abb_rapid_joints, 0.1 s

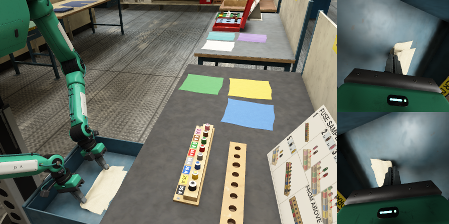R joints 10 22 -71 77 -9 -51 -13, 380 -105 686, 42 1 -91, -91 -2 -42, 2. L joints 5 19 -64 77 -13 -52 -16, 376 92 688, 42 0 -91, 91 2 42, 2. Torso joints 886. Base. Camera 947 -658 1555, -26 80 -54, 96 29 -3
T_ROB_R: MoveAbsJ [9.9,22.0,-71.5,77.0,-9.5,-51.2,-12.8], vmax, fine, tool0;
T_ROB_R: g_MoveTo 2.5;
T_ROB_L: MoveAbsJ [5.2,18.7,-64.2,76.7,-13.0,-52.3,-15.8], vmax, fine, tool0;
T_ROB_L: g_MoveTo 2.4;
Set_torso [886.0];
Set_base [0.0,0.0,0.0];

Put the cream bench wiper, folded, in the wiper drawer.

T_ROB_R: MoveAbsJ [9.8,21.9,-71.3,77.0,-9.5,-51.4,-12.5], vmax, fine, tool0;
T_ROB_R: g_MoveTo 12.5;
T_ROB_L: MoveAbsJ [5.3,18.6,-64.2,76.5,-12.8,-52.2,-15.8], vmax, fine, tool0;
T_ROB_L: g_MoveTo 12.4;
Set_base [-0.1,-0.2,0.0];
